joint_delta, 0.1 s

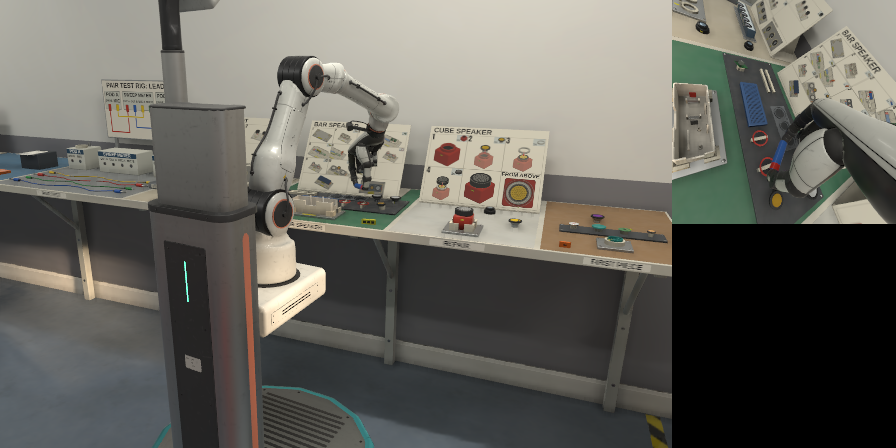R joints 9 18 92 16 67 -94, 656 19 91, -5 -6 -100, 63 77 -7, 38, tips 22 26 176, 21 107 178, 9 63 89, -14 60 80, -31 59 72. Torso joints 350. Base. Camera -1016 -778 493, 84 45 -29, 47 -88 0

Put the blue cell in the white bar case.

R463432583473376727485t501513498i501487498m500500500r500501500l500501500 B500500500
